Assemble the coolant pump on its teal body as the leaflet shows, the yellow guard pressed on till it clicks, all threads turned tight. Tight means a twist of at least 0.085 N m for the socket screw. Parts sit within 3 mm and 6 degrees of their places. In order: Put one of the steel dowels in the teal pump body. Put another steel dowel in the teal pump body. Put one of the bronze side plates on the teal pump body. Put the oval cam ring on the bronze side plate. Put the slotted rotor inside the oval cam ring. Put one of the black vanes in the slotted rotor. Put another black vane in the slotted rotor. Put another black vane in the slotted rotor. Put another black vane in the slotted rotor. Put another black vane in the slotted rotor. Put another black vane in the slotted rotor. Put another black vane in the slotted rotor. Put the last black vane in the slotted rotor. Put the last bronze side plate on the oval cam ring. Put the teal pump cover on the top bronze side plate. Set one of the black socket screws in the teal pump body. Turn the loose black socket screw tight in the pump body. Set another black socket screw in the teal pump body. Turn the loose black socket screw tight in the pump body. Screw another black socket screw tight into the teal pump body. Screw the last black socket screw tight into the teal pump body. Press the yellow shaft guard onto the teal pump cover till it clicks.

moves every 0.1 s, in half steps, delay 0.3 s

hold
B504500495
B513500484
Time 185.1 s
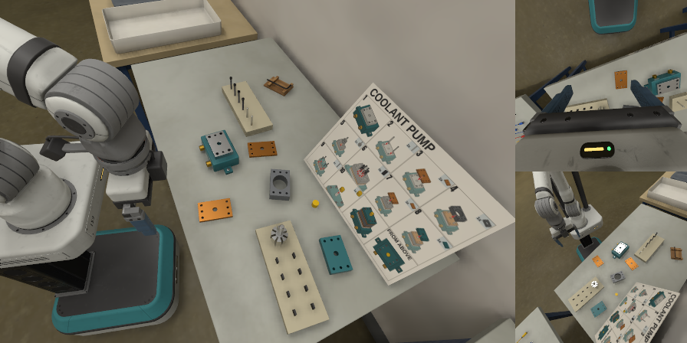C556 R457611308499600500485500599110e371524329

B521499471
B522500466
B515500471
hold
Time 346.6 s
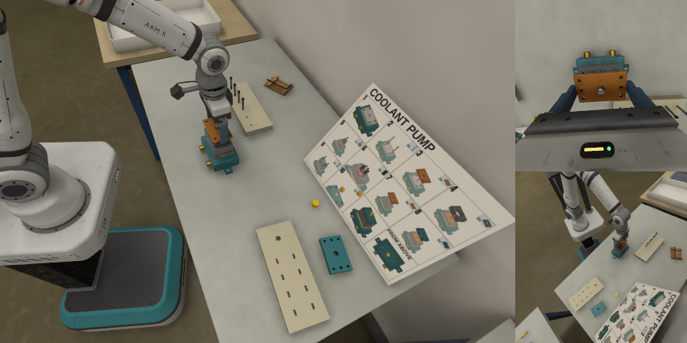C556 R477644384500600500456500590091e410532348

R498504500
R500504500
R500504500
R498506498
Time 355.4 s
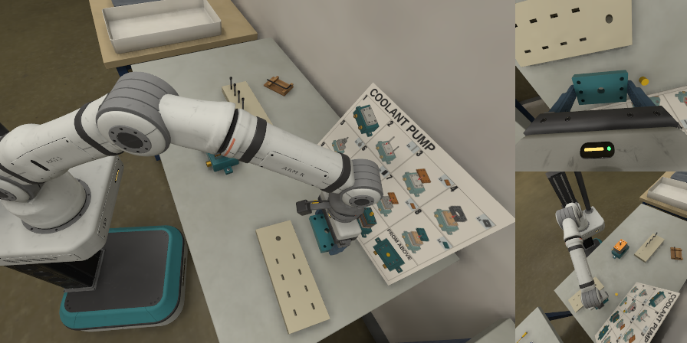C556 R547655315501600500479500598091e458569322

R412458586500490500500
R414458586500490500500
R414458586500490502500
R414458586500492502500
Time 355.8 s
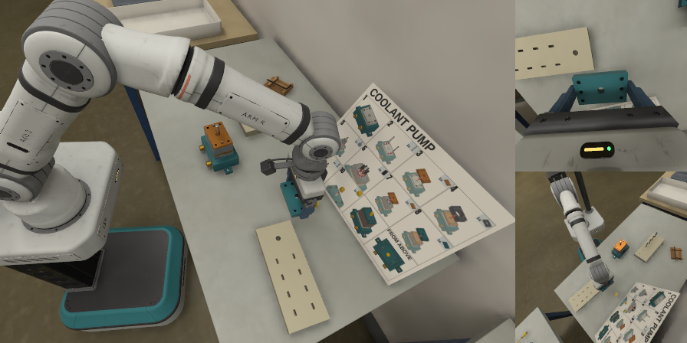C556 R529646333500600500473500596091e443550331

R412460586500492500500
R412460586502490500500
R414462586502492502500
R414466586500492502500
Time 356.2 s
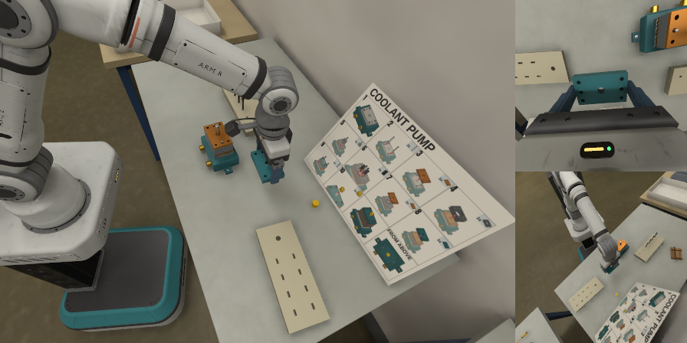C556 R510638352500600500466500594091e427539338

R418478584500492502500
R426494576500494500500
R444516556
R464530536502498502500
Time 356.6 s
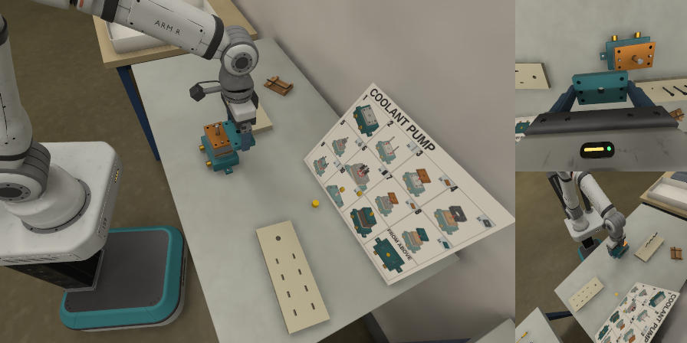C556 R491631370500600500461500592091e411532343

R484532518502498502500
R496524508
R498510502
hold
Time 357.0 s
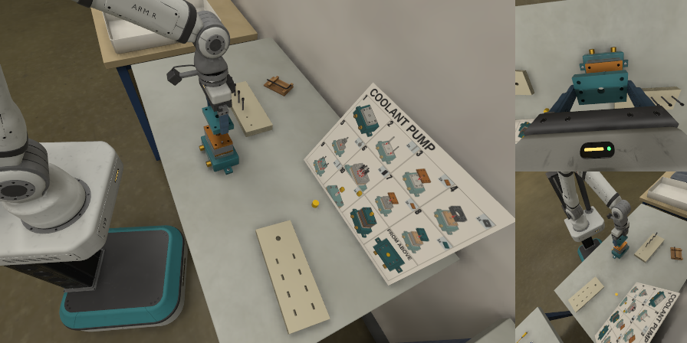C556 R478634383500600500458500591091e405530345

hold
hold
hold
hold
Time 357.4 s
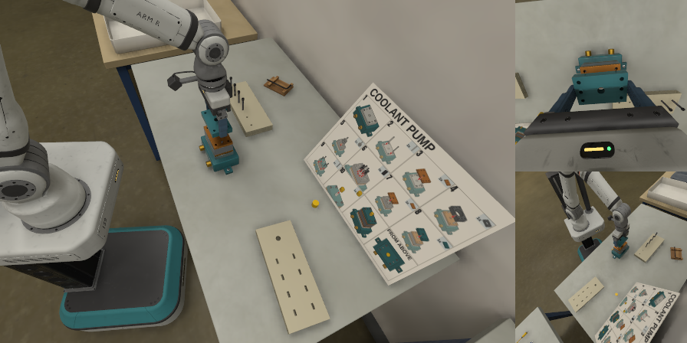C556 R477637384500600500457500590091e407531346

hold
R500498500
R500500500
R500502500
R500502500
R498502500
R498502500
R500504500
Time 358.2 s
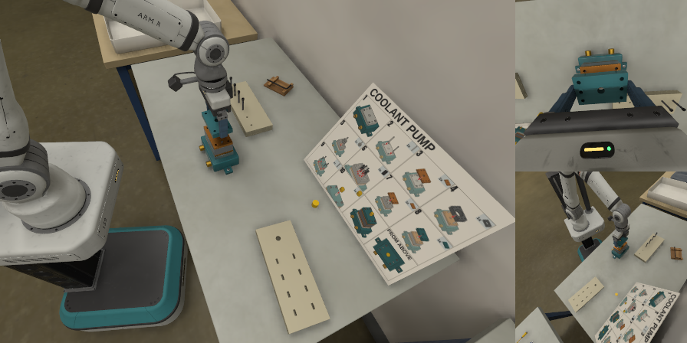C556 R477638384500600500457500590091e407531347

R500506500
R500506500
R498506500
R498506500
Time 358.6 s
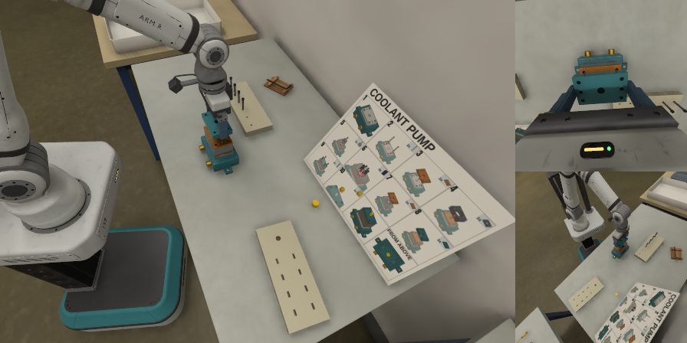C556 R477640384500600500457500590091e408531347

R498508500
R500508500
R500508498
R498506498
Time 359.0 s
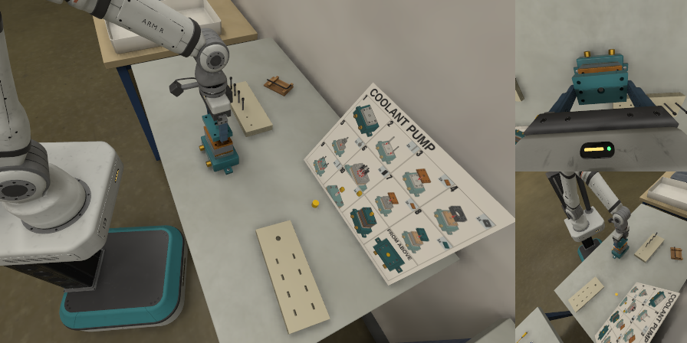C556 R477642384500600500457500590091e409532348

R498506500
R498506500
R500504500
R500502500
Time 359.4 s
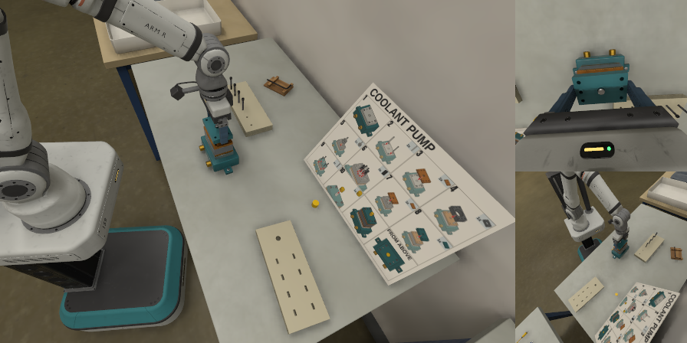C556 R477645384500600500457500590091e410532348

R500502500
R498504500
R498506498
R498504498
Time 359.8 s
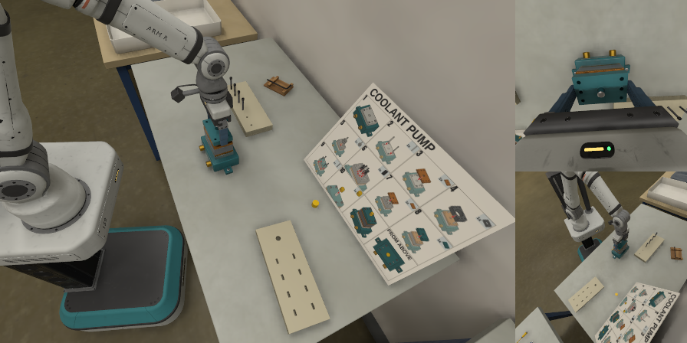C556 R477647384500600500457500590091e411533349

R498502500
hold
hold
R500496500
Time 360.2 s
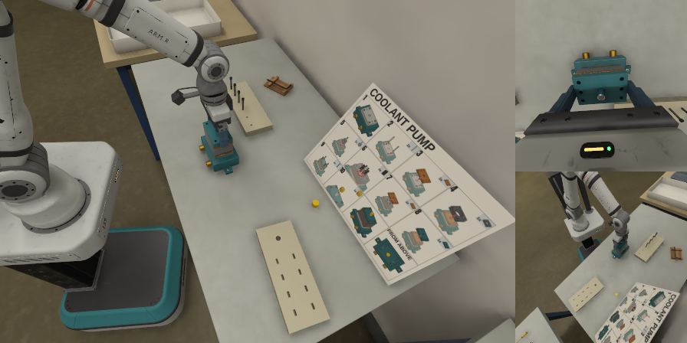C556 R477648384500600500457500590091e412533349

hold
hold
hold
R498500500500500500510
hold
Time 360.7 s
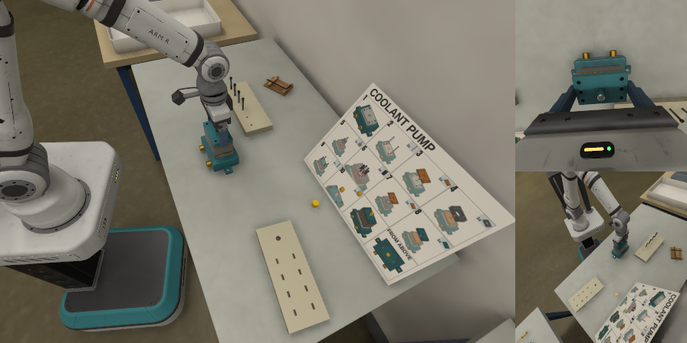C556 R477648384500600500457500590091e412533349

hold
hold
hold
hold
R500484500
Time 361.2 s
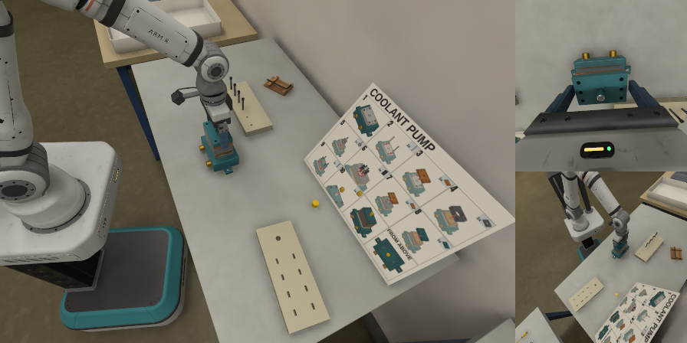C556 R477649384500600500457500590101e412533349

R502468502500498500485
R504458512500496500500
R510462530500492500460
R522474560500484500460
R532488584500476500460
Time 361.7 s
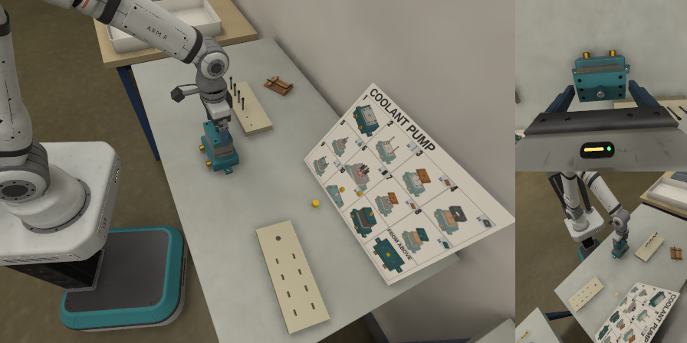C556 R477645384500600500457500590101e410532349

R539502604500466500500
R543512614500460500500
R543520616500460500460
R541528610502464498460
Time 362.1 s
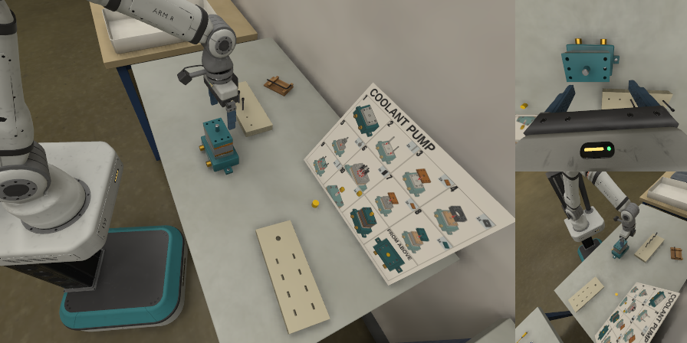C556 R481639396500600500447500585101e413534353

R533536590502470498460
R524542566502478500460
R514538538502488500462
R506530516
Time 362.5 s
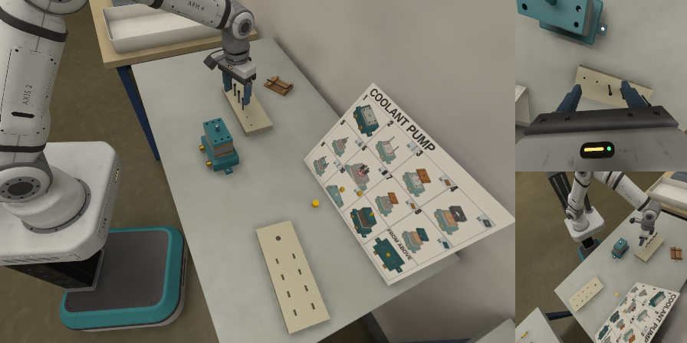C556 R490643420500600499425500566070e424546368

R502514504502498498500
R500504500
hold
hold
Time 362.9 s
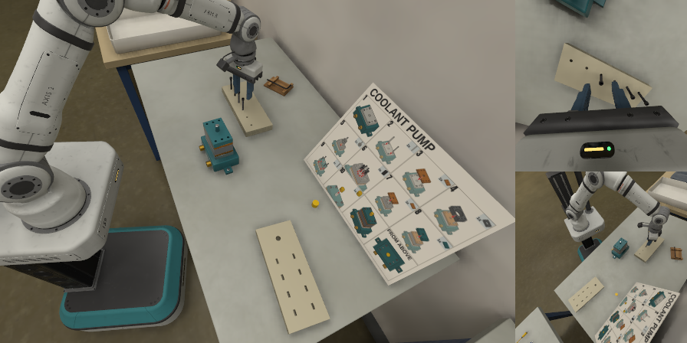C556 R494651430500600500418500557034e430553375

hold
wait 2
R500508498
R500516498
R500518498
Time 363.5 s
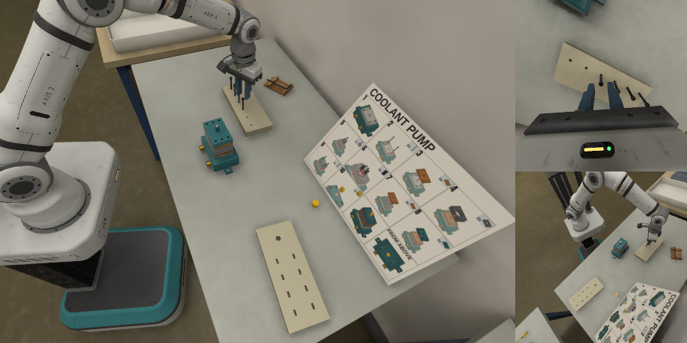C556 R494652430500600500418500557023e430553375

R500514500
hold
hold
R498500500500500500477
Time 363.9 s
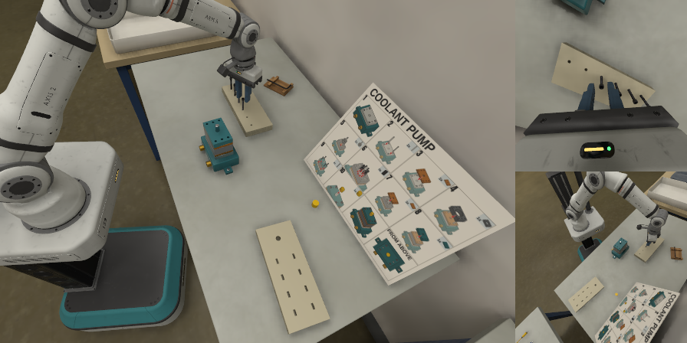C556 R494655430500600500418500557023e431554376

hold
hold
hold
hold
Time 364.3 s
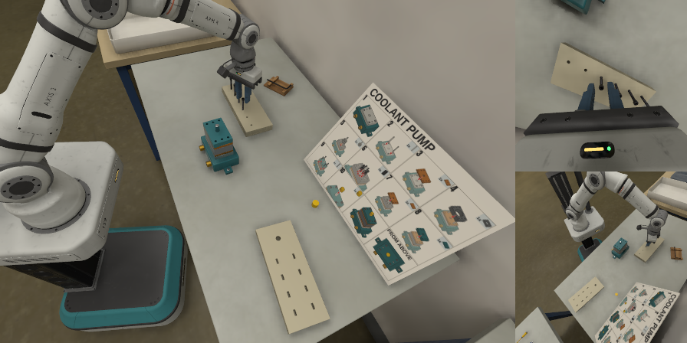C556 R494656430500600500418500557020e431554376

hold
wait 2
R500484500
R500468498
R498456496500498500500
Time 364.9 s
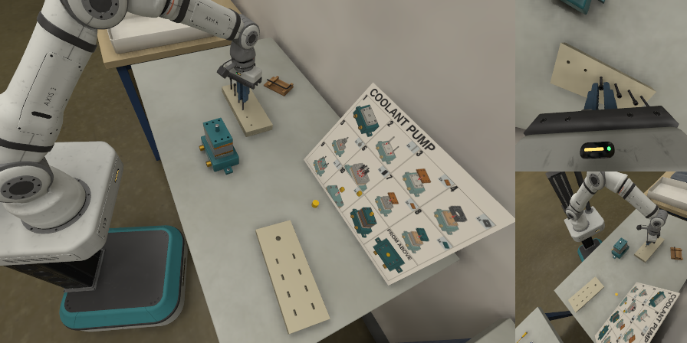C556 R494656430500600500418500557009e431554376

R494450490498492500500
R482444474498478500500
R470440454500462500500
R456438434500446500500
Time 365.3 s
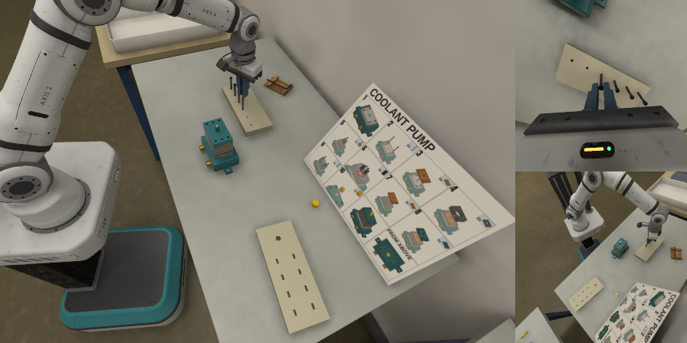C556 R494648429500600500417500555009e429552375

R446438422500434500500
R442442414500428500500
R442448410500426500500
R444458416498432500500
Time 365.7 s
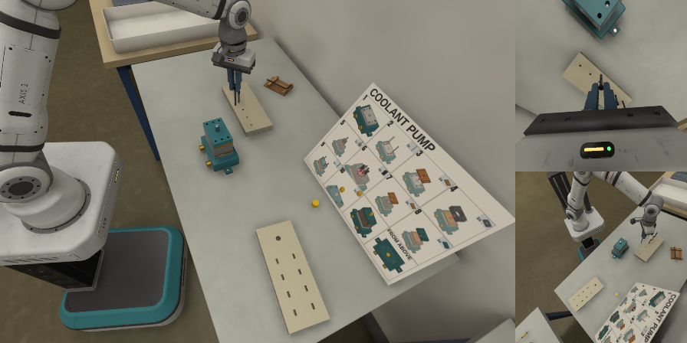C556 R486636418501600501403500526009e421543366

R448468424498444500500
R458486438498460502500
R470502452498474502500
R484514474500484500500
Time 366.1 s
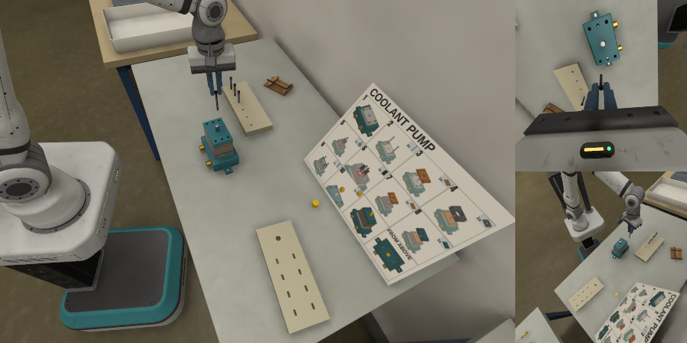C556 R474625400501600501403501474009e405531351

R492518490500492500500
R498514496
R500506500
hold
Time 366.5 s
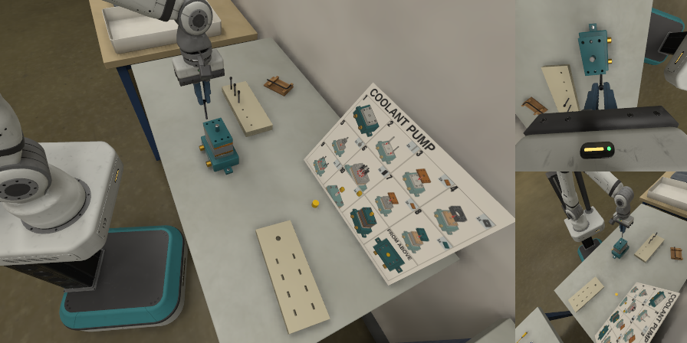C556 R468626391500600502410500457009e398528345

hold
hold
hold
hold
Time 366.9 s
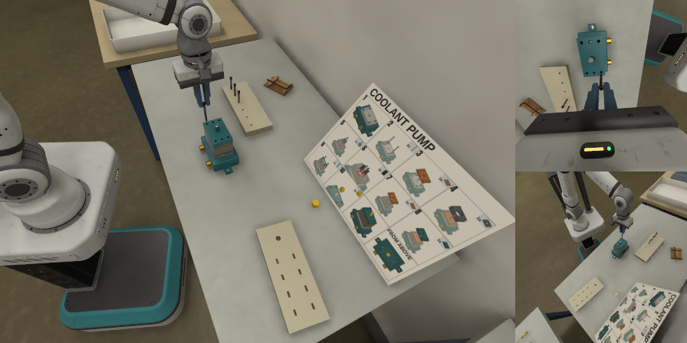C556 R468627391499600501410500457009e398528345

R500500496
R502500492
R502502492
R500504496
R500506500
R500506500
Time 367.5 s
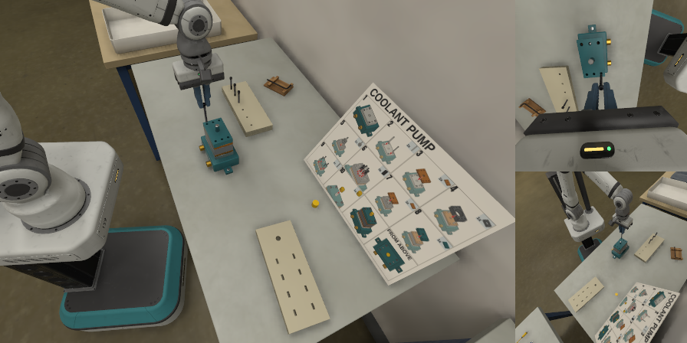C556 R469627390499600501410500457009e398528345

R500506500
R500506500
R500508502
R500510500
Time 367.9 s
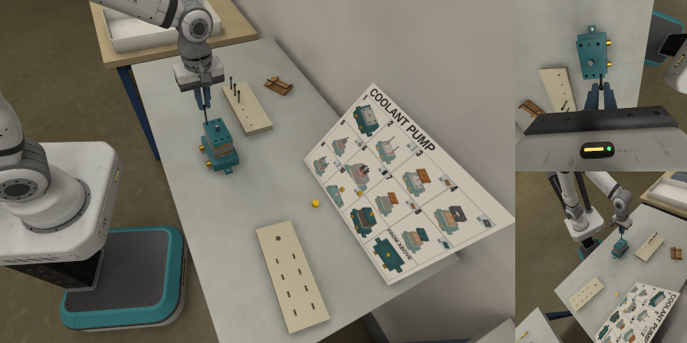C556 R469629390499600501410500457009e398528345

R500510500
R500510500
R500510500
R500510500
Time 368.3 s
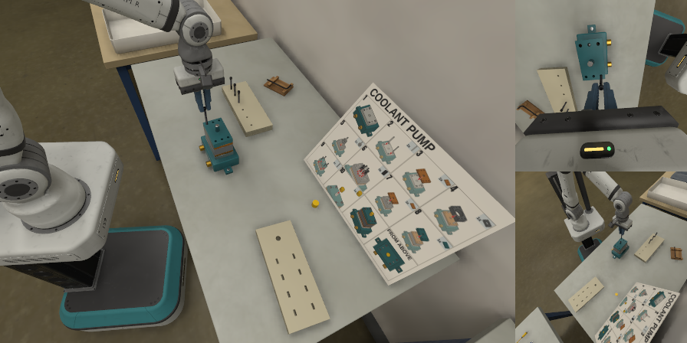C556 R469631390499600501410500457009e399528345

R500510500
R498512500
R498512500
R500510500
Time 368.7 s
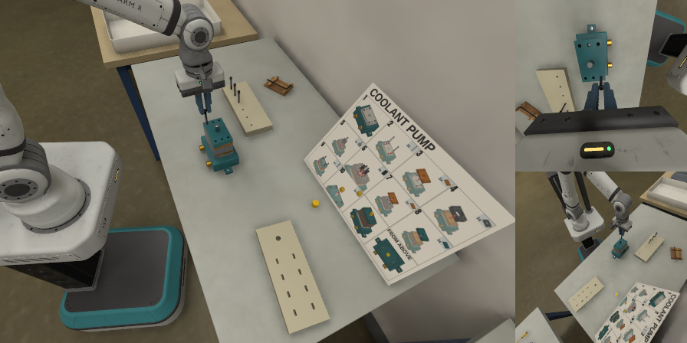C556 R469633390500600501410500457009e400529346

R500510500
R500510500
R500510500
R500510500
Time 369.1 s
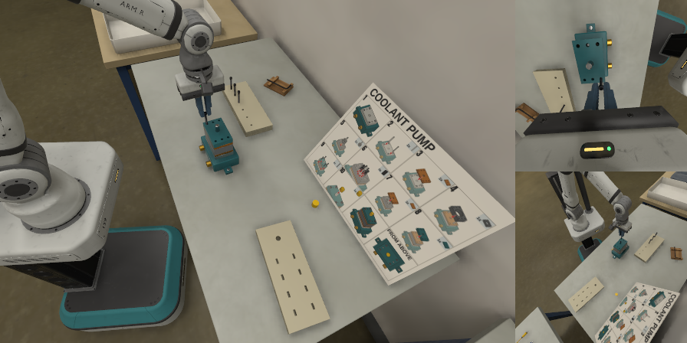C556 R469636390499600501410500457009e401529346

R500510500
R500512500
R500512500
R500510500
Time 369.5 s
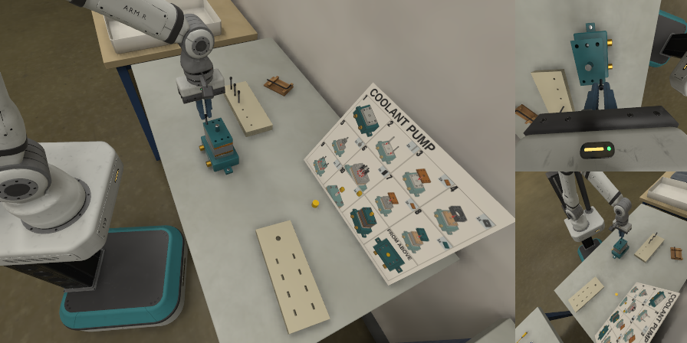C556 R469638390499600501410500457009e402529347

R498510500
R498510500
R500510500
R500510498
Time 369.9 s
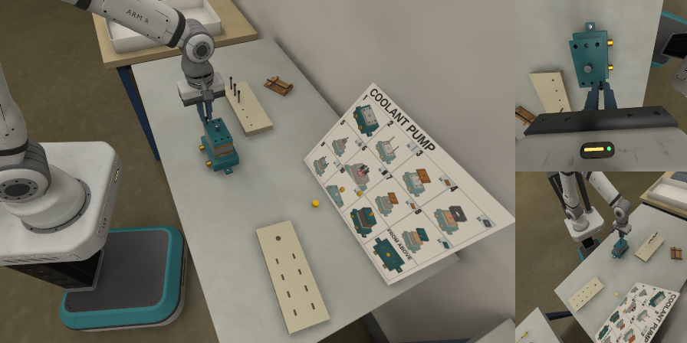C556 R469640390499600501410500457009e403530348

R500512498
R500510500
R500508500
R500500500
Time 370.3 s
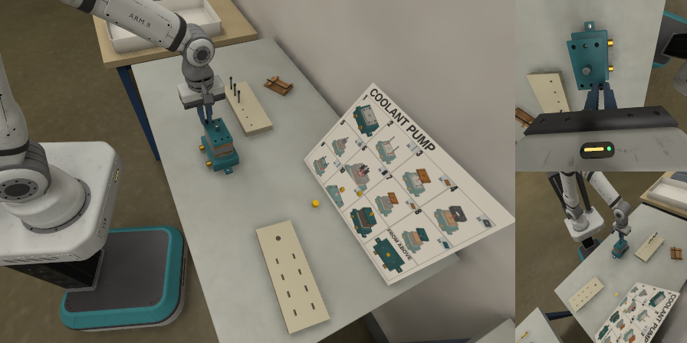C556 R469643390500600501410500457009e404530348

hold
hold
hold
hold
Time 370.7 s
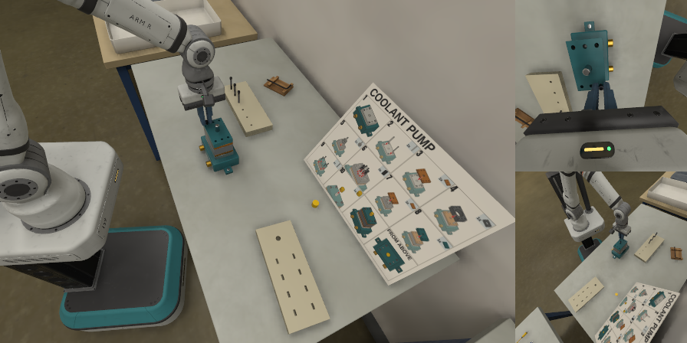C556 R469643390499600501410500457009e405530349

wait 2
R500498500
R498496500
hold
R496500500
R496504500
R498506500
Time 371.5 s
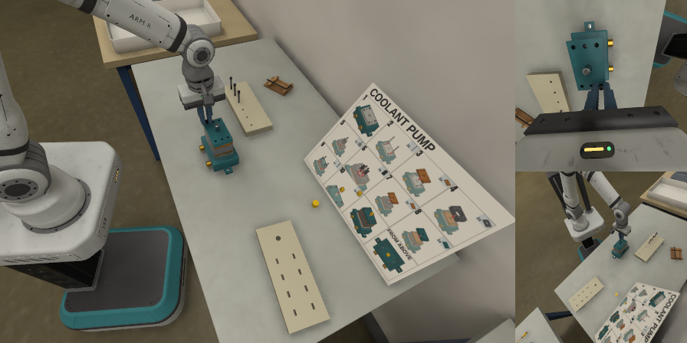C556 R468643390500600501410500457009e405530349

R498506498
R498508498
R498512498
R500500500
hold
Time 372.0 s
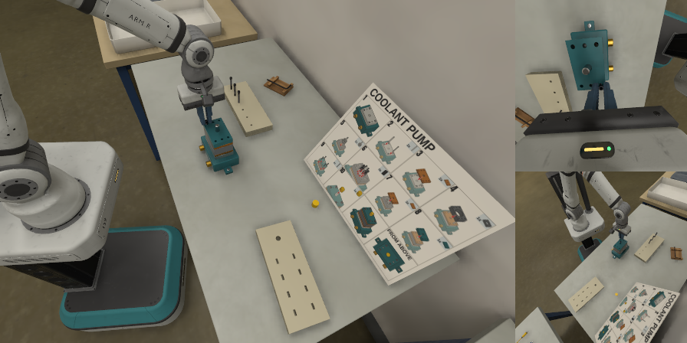C556 R468643390500600501410501457009e405530349

hold
hold
hold
hold
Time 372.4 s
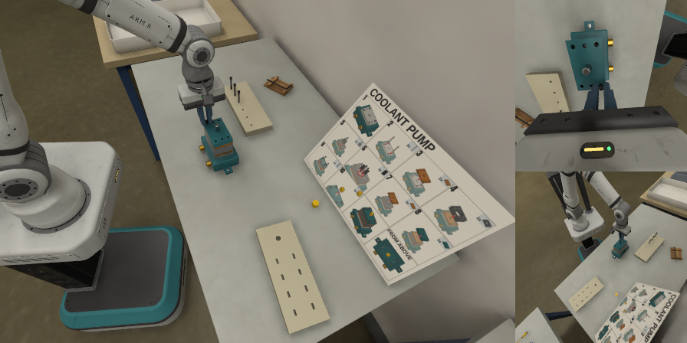C556 R468643390499600501410500457009e405531349

R498498498
R498496498
hold
R500498498
hold
R500502498
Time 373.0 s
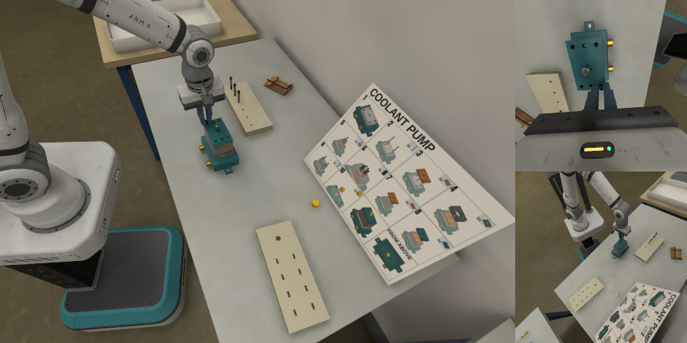C556 R468643390500600501410500457009e404530349

R500506498
R500506498
R498506500
R498508500
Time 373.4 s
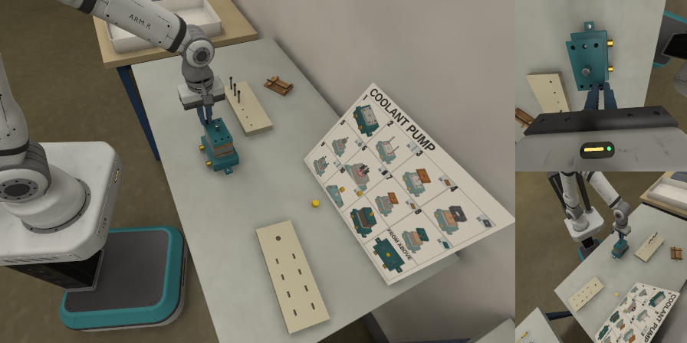C556 R468643390500600501410500457009e405530348

R498508500
R500500500500500500500
hold
hold
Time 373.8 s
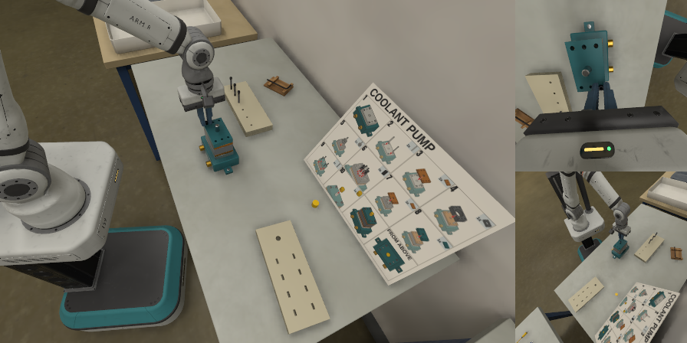C556 R468644390500600501410501457009e405531349

hold
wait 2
R498500500500546502500
R498500500500592502500
R498500500500608502500
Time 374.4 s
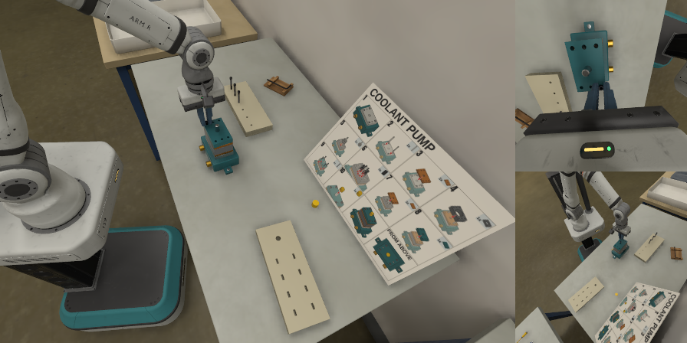C556 R468644390500600501410501457009e405531349

R498500498500608504500
R498500498500608504500
R498500500500610504500
R498500500500610502500
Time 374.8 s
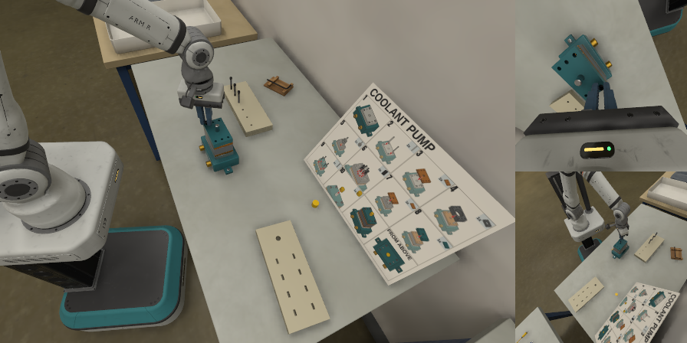C556 R469644390500600501402500520009e405530349

R498500500500602502500
R498500498500562502500
R498500498500522502500
hold
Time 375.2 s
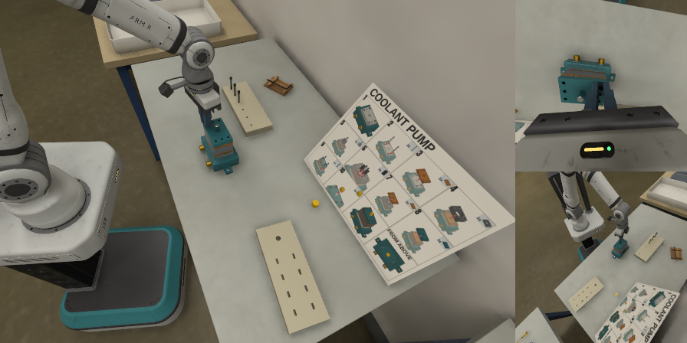C556 R469644390500600501447499585009e405531349

hold
R498500500500498500510
R498500500500498500504
hold
hold
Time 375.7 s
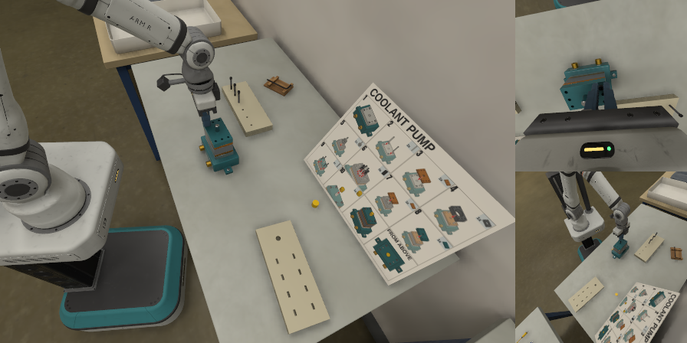C556 R468644390500600501464499593009e405531349

hold
R500502504
R496504510
R488504508
